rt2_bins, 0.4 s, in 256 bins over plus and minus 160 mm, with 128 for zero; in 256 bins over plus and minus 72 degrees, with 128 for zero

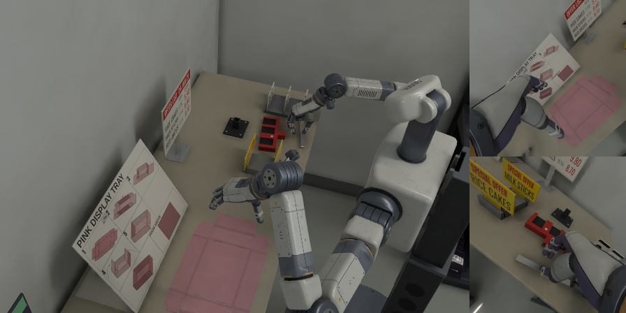R 478 -295 886, -7 16 -98, 91 42 0, 22, tips 15 28 124, 23 65 125, 6 66 125, -10 40 66, -22 39 60. L 368 385 1185, 0 0 -100, -100 0 0, 96, tips 15 12 123, 21 -106 124, 4 -106 125, -13 -107 122, -28 -104 102. Base. Camera -9 1149 2219, 33 -63 -70, -86 -50 4

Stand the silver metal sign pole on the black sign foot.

0 127 106 127 128 128 128 195 128 128 128 128 128 128 128 128 128 128 128 128 128 128 128 128 128 128 128 128 128 0 128 128 128 128 128 128 128 128 128 128 128 128 128 128 128 128 128 128
